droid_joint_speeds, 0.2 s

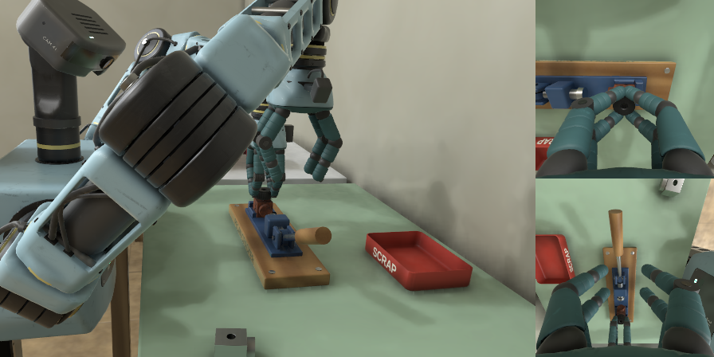R joints 145 37 -101 90 -46 112 57, 380 -162 1036, 0 0 -100, -100 0 0, 43, tips 19 -29 131, 19 30 131, -19 30 131, -19 -30 131. L joints 151 18 -122 95 -34 84 147, 394 51 938, 0 0 -100, 0 100 0, 0, tips 19 6 130, 19 -6 130, -19 -9 130, -19 8 130. Torso joints 448. Base. Camera 192 -729 1186, 25 93 -27, 97 -24 6

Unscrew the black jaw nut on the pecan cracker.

[0.00, 0.00, 0.00, 0.00, 0.00, 0.00, 0.00, 0.62, 0.000, 0.000, 0.000, 0.000, 0.000, 0.000, 0.000, 0.000, 0.000, 0.000, 0.000, 0.000, -0.01, -0.01, 0.01, -0.01, 0.00, 0.01, -0.03, 1.00, 0.002, 0.025, 0.015, 0.000, -0.042, 0.026, 0.000, -0.040, 0.020, 0.000, 0.043, 0.025, 0.000, 0.000, 0.000, 0.00]
